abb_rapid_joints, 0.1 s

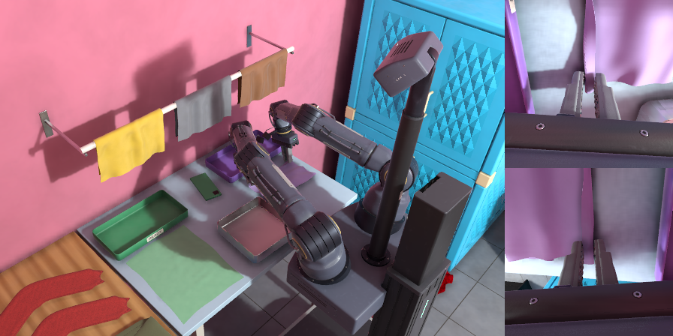R joints -19 82 -66 58 -136 -77 66, 570 -248 26, -26 0 -97, 96 -2 -26, 12. L joints -14 87 22 35 -36 83 -57, 572 -39 25, -26 0 -96, -96 2 26, 12. Torso joints 510. Base. Camera -486 996 1351, 54 -53 -65, -69 -72 2
T_ROB_R: MoveAbsJ [-18.7,82.1,-65.6,57.7,-136.1,-77.0,66.0], vmax, fine, tool0;
T_ROB_R: g_MoveTo 11.9;
T_ROB_L: MoveAbsJ [-13.5,87.2,22.0,35.5,-35.5,83.3,-57.2], vmax, fine, tool0;
T_ROB_L: g_MoveTo 11.9;
Set_torso [510.4];
Set_base [0.0,0.0,0.0];

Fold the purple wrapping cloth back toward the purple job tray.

T_ROB_R: MoveAbsJ [-18.5,82.2,-65.4,57.5,-135.7,-76.4,66.0], vmax, fine, tool0;
T_ROB_L: MoveAbsJ [-13.3,86.7,21.9,36.3,-35.8,82.2,-57.0], vmax, fine, tool0;
Set_base [0.1,0.0,0.0];
